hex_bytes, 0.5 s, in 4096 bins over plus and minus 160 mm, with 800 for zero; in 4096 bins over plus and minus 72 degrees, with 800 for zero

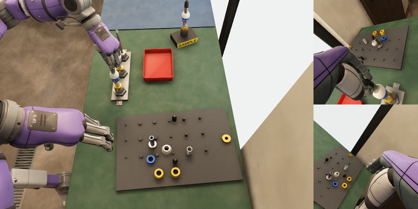R -175 425 171, 0 100 0, 98 0 18, 96, tips 15 -12 123, 21 106 124, 4 106 125, -13 107 122. L -189 614 538, 0 100 0, -74 0 67, 11, tips 14 -33 124, 24 -59 126, 6 -59 125, -10 -43 56. Base. Camera 806, -3 86 51, 100 4 0

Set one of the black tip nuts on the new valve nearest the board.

8008008008008008000008008008008008008008008008008008008008117F68097F67FD2FCC7C80787580680378A80680179880780080E819800800800
